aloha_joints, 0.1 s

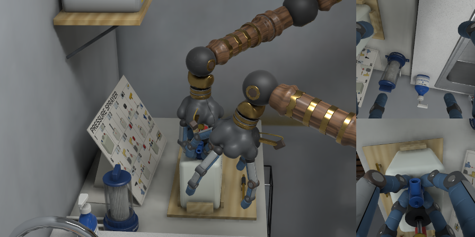R joints -26 60 -72 53 54 -85 102, 557 359 208, 3 -1 -100, 90 -43 3, 25, tips 0 -22 178, 23 0 179, 0 22 178, -21 0 179. L joints -49 -51 69 132 44 -82 -10, 402 543 268, 36 5 -93, -91 23 -35, 179, tips 0 100 179, 99 0 179, 0 -99 179, -99 0 179. Torso joints 637. Base. Camera -191 1672 1084, 47 -76 -45, -86 -52 -3
[-0.849, -0.883, 1.207, 2.306, 0.764, -1.423, -0.168, 0.92, 0.000, 0.100, 0.179, 0.099, 0.000, 0.179, 0.000, -0.099, 0.179, -0.099, 0.000, 0.179, -0.458, 1.046, -1.257, 0.932, 0.942, -1.488, 1.775, 0.13, 0.000, -0.022, 0.178, 0.023, 0.000, 0.179, 0.000, 0.022, 0.178, -0.021, 0.000, 0.179, 0.637, 0.000, 0.000, 0.000]

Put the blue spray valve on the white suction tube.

[-0.849, -0.883, 1.207, 2.306, 0.764, -1.423, -0.168, 0.84, 0.000, 0.093, 0.179, 0.088, 0.000, 0.179, 0.000, -0.088, 0.179, -0.088, 0.000, 0.179, -0.456, 1.045, -1.257, 0.934, 0.942, -1.489, 1.777, 0.13, 0.000, -0.024, 0.177, 0.024, 0.000, 0.178, 0.000, 0.023, 0.178, -0.022, 0.000, 0.179, 0.636, 0.000, 0.000, 0.000]
